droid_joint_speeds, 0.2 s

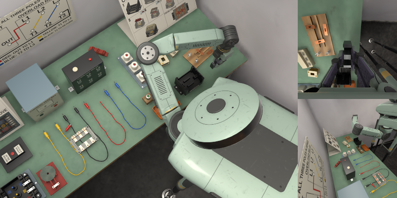R joints 24 110 82 113 69 89 -27, 271 -437 125, 0 0 -100, -93 36 0, 19. Torso joints 618. Base. Camera 180 390 1623, 17 -30 -94, -84 -54 2

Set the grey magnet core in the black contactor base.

[-0.68, 0.04, -0.32, 0.53, -0.16, 0.08, 0.06, 0.92, 0.000, 0.000, 0.000, 0.00]
